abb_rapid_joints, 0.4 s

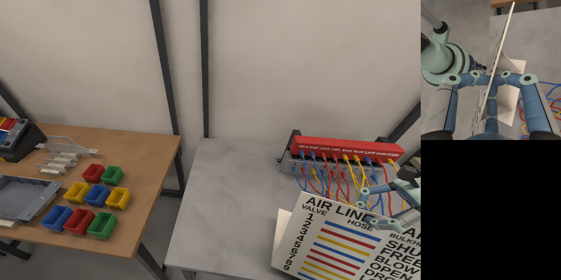R joints 41 11 109 26 94 -18, 284 -111 1159, -17 66 -73, 81 -33 -49, 0, tips 0 -10 133, 7 4 132, -3 5 132. Torso joints 305. Base. Camera 53 222 1566, 75 11 -66, 14 -99 0
MoveAbsJ [40.7,10.6,109.2,25.9,94.2,-18.1], vmax, fine, tool0;
g_MoveTo 0.4;
Set_thumb [0.0,-10.3,133.2];
Set_index [7.3,4.1,131.5];
Set_middle [-3.1,5.0,131.8];
Set_torso [304.9];
Set_base [0.0,0.0,0.0];

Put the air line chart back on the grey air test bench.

MoveAbsJ [43.0,13.6,110.8,23.8,90.8,-21.7], vmax, fine, tool0;
g_MoveTo 15.1;
Set_thumb [0.0,8.8,117.9];
Set_index [-15.7,-9.9,105.5];
Set_middle [17.6,-10.4,106.8];
Set_base [0.0,0.1,0.0];
